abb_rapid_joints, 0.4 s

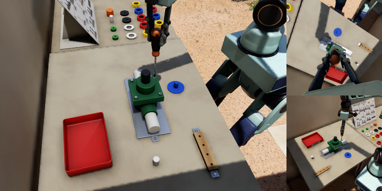R joints 55 7 48 111 -6 64 143, 420 -68 274, 0 0 -100, -54 84 0, 32. Torso joints 346. Base. Camera 726 516 717, -27 -62 -74, -92 40 1
MoveAbsJ [54.7,7.4,48.1,110.9,-5.8,64.2,143.0], vmax, fine, tool0;
g_MoveTo 32.3;
Set_torso [346.3];
Set_base [0.0,0.0,0.0];

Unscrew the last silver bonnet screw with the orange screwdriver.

MoveAbsJ [54.4,8.3,48.1,111.6,-6.7,63.0,141.7], vmax, fine, tool0;
g_MoveTo 24.1;
Set_base [-0.1,0.0,0.0];
